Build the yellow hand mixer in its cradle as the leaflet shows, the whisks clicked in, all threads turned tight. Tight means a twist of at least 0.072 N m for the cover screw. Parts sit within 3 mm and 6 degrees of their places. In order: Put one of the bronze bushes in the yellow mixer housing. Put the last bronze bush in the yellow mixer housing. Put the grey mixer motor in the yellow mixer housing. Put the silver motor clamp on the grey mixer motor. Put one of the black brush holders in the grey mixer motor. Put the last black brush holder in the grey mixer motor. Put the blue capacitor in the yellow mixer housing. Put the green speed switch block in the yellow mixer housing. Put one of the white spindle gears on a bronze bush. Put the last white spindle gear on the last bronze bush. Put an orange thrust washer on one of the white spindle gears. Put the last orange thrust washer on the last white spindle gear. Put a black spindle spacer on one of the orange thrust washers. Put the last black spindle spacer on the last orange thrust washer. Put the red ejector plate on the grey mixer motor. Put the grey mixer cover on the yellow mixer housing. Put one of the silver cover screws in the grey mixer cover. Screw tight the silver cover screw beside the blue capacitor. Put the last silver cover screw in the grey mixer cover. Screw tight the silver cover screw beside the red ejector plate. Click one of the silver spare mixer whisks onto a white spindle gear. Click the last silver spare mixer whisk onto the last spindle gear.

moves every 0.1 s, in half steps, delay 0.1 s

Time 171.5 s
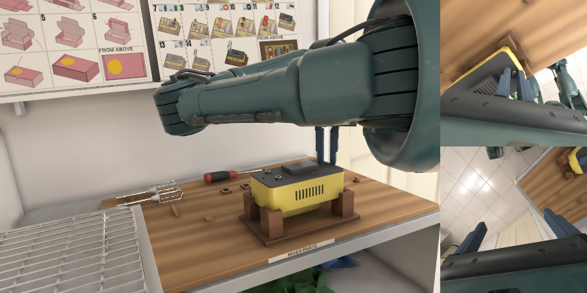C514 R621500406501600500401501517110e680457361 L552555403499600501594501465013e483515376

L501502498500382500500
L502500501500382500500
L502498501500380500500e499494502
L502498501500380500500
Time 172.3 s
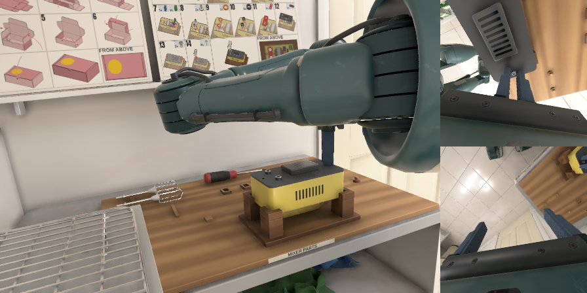C514 R621500406501600500401501517110e680457361 L553555403500600500514500599013e484514376

hold
hold
L500500500500528500500
L501500498500576500500
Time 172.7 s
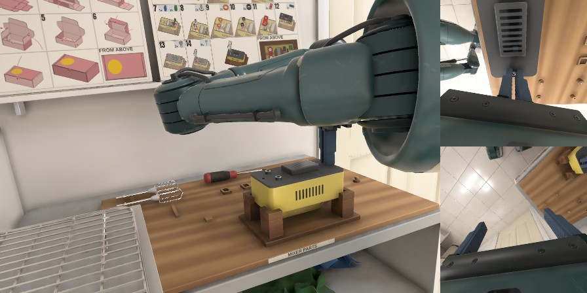C514 R621500406501600500401501517110e680457361 L553555403500600500493500600007e484515376

L501500498500608500500
L501500498500618500500e500496500
L500500500500618500500
L498500499500620500500
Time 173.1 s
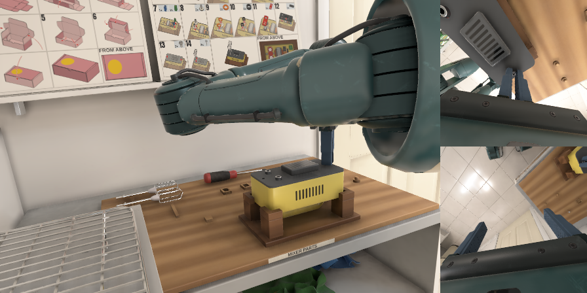C514 R621500406501600500401501517110e680457361 L553555403499600501559500581007e484515376

L498500499500620500500
L498500499500620500500
L498500499500620500500
L498500499500620500500e497494497
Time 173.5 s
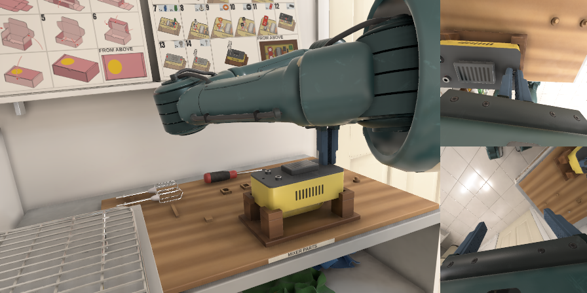C514 R621500406501600500401501517110e680457361 L552555403500600501600500505007e483515376

L498500499500620500500
L497500501500620500500
L499500502500620500500
L499500502500620500500
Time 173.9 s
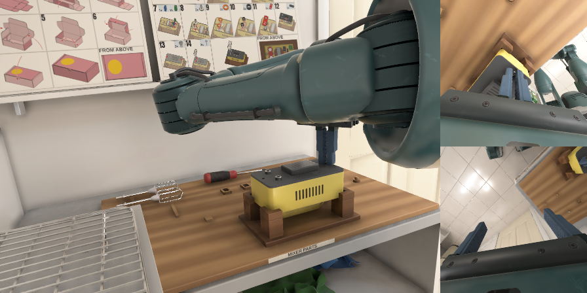C514 R621500406501600500401501517110e680456361 L552555403500600501566501425007e483514376

L499500502500620500500
L499500502500620500500
L499500502500620500500
L499500502500618500500e501494503
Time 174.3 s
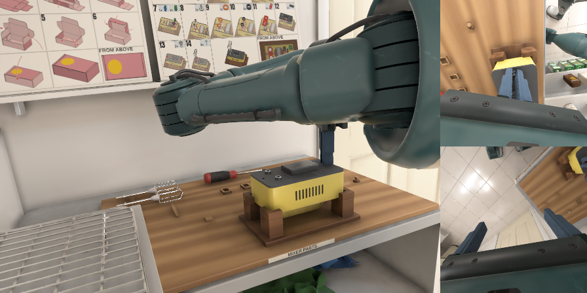C514 R621500406501600500401501517110e680456361 L552555403500600501482501402007e483515376

L501500503500620500500
L501500503500622500500
L502500501500620500500
L502500501500618500500
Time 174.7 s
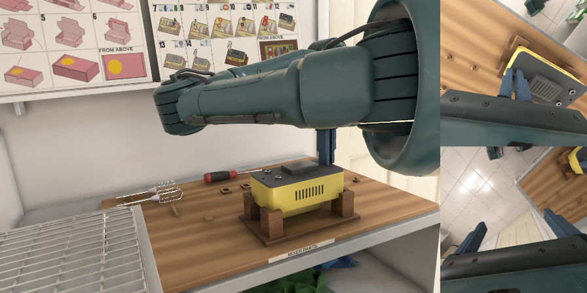C514 R621500406501600500401501517110e679458361 L552555403500600500412500452007e483515376

L502500501500620500500e498498499
L502500501500620500500
L502500501501620498500
L502500501501620498500
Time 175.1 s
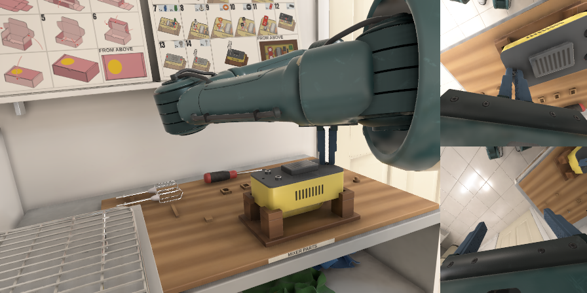C514 R621499406501600500401501517110e680457361 L552555403500600500408500538007e484515376

L502500501500594500500
L502500501500546500500
L502500501500512500500
hold
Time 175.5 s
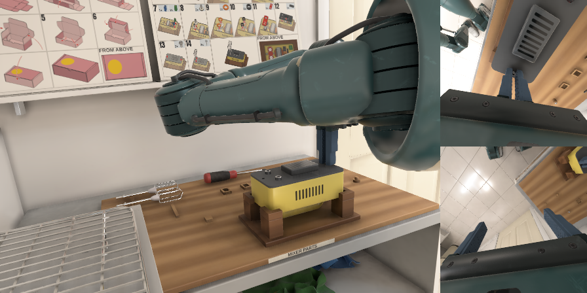C514 R621500406501600500401501517110e680457361 L552555403500600500449500586007e484516376

hold
L500500500500500500510
L500500500500500500506
hold
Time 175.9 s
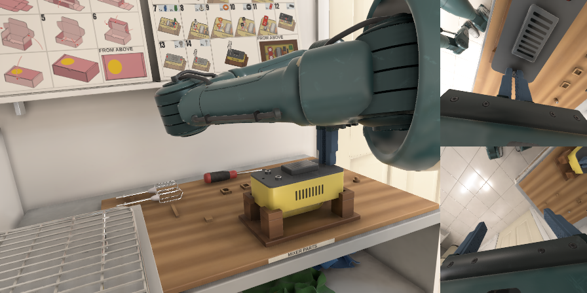C514 R621500406501600500401501517110e680457361 L553555403500600500450500587012e484516376

L500500500
L500500500500472500500
L500500500500424500500
L500500500500392500500e498494499
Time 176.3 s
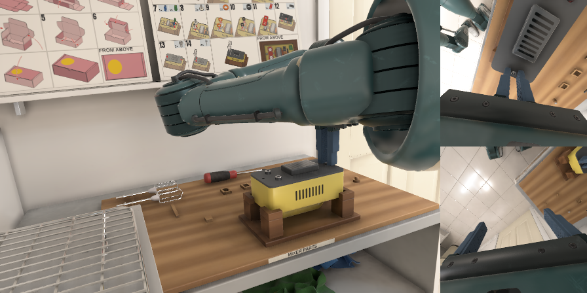C514 R621500406501600500401501517110e680457361 L553555403500600500444500583013e484516376

L499500502500384500500
L499500502500380500500
L498500499500380500500
L498500499500380500500
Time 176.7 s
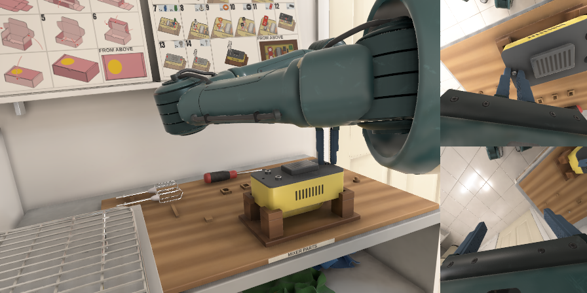C514 R621500406501600500401501517110e680457361 L553555404500600500401500513013e484515376

L498500499500380500500
L498500499500382500500e497494497
L500500500500380500500
L500500500500380500500
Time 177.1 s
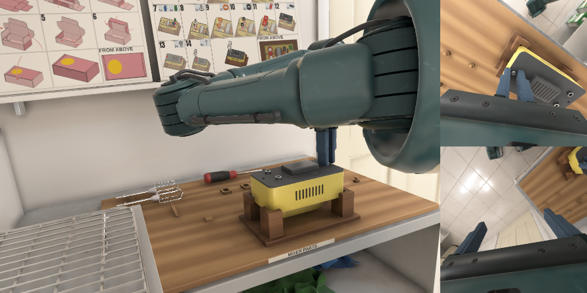C514 R621500406501600500401501517110e680457361 L552555403500600500428500430013e483515376

L501500498500380500500
L499500497500382500500
L501500498500380500500
L500500500499380502500e499494502
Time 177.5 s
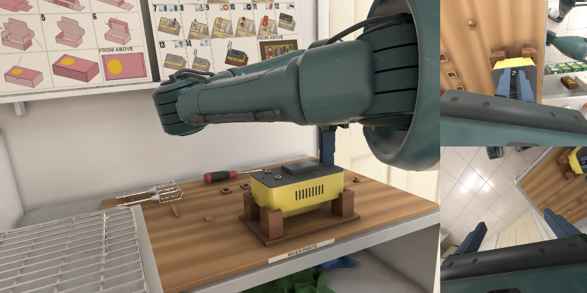C514 R621500406501600500401501517110e680457361 L552555403500600501509501400013e483515376

L500500500500382500500
L500500500500380500500
L501500498500380500500
L503500499500380500500
